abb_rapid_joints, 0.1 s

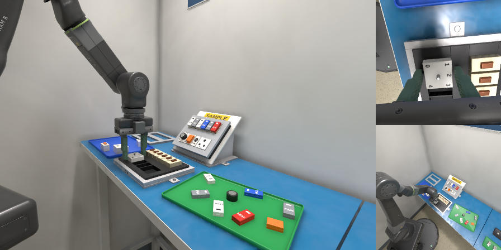R joints 18 35 104 0 42 -82, 425 -187 39, 0 0 -100, 90 -44 0, 52. Torso joints 453. Camera -59 -587 248, 90 40 -17, 41 -91 4
MoveAbsJ [18.0,34.6,103.7,0.1,41.8,-82.2], vmax, fine, tool0;
g_MoveTo 52.1;
Set_torso [452.6];

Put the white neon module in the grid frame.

MoveAbsJ [17.9,33.7,103.5,0.2,43.0,-82.5], vmax, fine, tool0;
g_MoveTo 58.1;
